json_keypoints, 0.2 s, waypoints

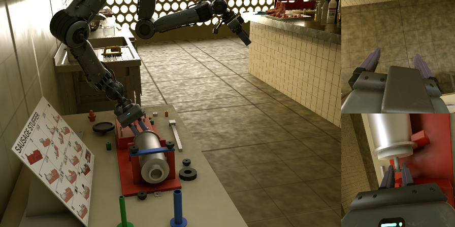R 24 -243 74, 54 -27 -80, -84 -21 -50, 23. L 466 275 347, 64 6 -77, -3 -99 -10, 94. Base. Camera 217 -1436 643, -7 93 -37, 100 6 -4
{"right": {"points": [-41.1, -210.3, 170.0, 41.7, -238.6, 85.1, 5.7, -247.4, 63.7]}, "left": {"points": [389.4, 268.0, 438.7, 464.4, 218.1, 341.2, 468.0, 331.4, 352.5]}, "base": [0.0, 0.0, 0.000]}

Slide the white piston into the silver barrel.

{"right": {"points": [-38.0, -220.8, 166.3, 40.1, -253.0, 79.8, 14.8, -259.6, 64.7]}, "left": {"points": [389.4, 268.4, 438.5, 464.5, 218.5, 340.9, 468.1, 331.9, 352.2]}, "base": [0.0, 0.1, 0.000]}
